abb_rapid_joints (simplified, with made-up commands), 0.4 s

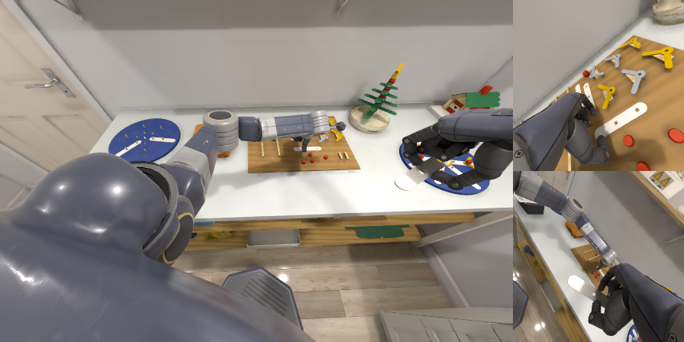R joints 49 99 -49 104 110 -89 5, 393 -108 351, 0 1 -100, 50 87 0, 10, tips 17 30 107, 18 64 108, 6 45 64, -10 42 58, -22 42 53. L joints 17 76 -90 55 41 -74 82, 678 164 33, 0 0 -100, -82 -58 0, 25, tips 16 -19 106, 17 -75 108, 6 -43 74, -10 -40 66, -21 -39 59. Torso joints 582. Base. Head 32 53. Camera 97 39 584, 51 32 -80, 53 -85 0
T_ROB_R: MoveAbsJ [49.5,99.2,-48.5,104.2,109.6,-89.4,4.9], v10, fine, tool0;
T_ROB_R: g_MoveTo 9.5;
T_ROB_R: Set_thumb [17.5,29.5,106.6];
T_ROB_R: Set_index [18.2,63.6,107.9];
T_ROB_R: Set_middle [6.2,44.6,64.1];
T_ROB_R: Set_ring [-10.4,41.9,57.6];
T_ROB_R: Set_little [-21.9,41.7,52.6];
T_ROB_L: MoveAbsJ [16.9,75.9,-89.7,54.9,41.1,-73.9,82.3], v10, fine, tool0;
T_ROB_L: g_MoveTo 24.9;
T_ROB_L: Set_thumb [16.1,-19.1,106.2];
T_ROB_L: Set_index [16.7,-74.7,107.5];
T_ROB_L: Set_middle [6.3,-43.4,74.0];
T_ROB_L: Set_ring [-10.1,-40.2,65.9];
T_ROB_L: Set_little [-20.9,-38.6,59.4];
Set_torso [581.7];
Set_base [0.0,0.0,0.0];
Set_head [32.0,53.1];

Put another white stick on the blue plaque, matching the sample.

T_ROB_R: g_MoveTo 0.0;
T_ROB_R: Set_thumb [17.1,32.2,104.9];
T_ROB_R: Set_index [18.9,58.7,105.7];
T_ROB_R: Set_middle [6.2,44.6,64.0];
T_ROB_R: Set_ring [-10.6,42.1,57.5];
T_ROB_R: Set_little [-21.6,41.7,52.5];
T_ROB_L: MoveAbsJ [17.0,75.3,-89.9,54.6,40.8,-73.0,81.9], v10, fine, tool0;
T_ROB_L: g_MoveTo 23.4;
T_ROB_L: Set_thumb [16.0,-20.7,106.2];
T_ROB_L: Set_index [16.7,-72.7,107.1];
T_ROB_L: Set_middle [6.3,-43.6,73.3];
T_ROB_L: Set_ring [-10.2,-40.1,65.9];
T_ROB_L: Set_little [-20.5,-38.6,59.4];
